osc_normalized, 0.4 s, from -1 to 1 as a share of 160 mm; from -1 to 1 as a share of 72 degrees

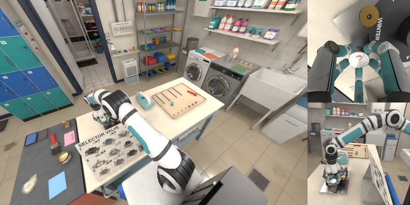R 716 200 98, 0 -1 -100, -99 -12 0, 44, tips 0 -29 147, 28 -9 147, 18 25 147, -17 25 147, -28 -9 147. Base. Head -33 44. Camera 12 143 856, 59 -39 -70, -55 -83 0

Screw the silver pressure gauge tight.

[0.001, -0.005, 0.004, -0.002, 0.003, -0.341, 0.67, 0.000, 0.052, -0.021, -0.066, 0.020, -0.027, -0.042, -0.058, -0.029, 0.047, -0.062, -0.033, 0.063, 0.023, -0.028, 0.000, 0.000, 0.000, 0.000, 0.000]
